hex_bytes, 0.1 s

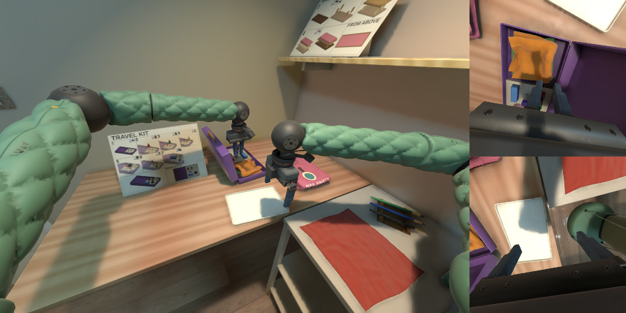R 145 397 395, 0 100 0, 34 0 -94, 110. L 17 413 681, -1 100 5, -91 1 -42, 22. Base. Camera 549, 0 54 84, 100 0 0

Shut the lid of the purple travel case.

8008008008008008000017C68747078087C37FFCDD800800800
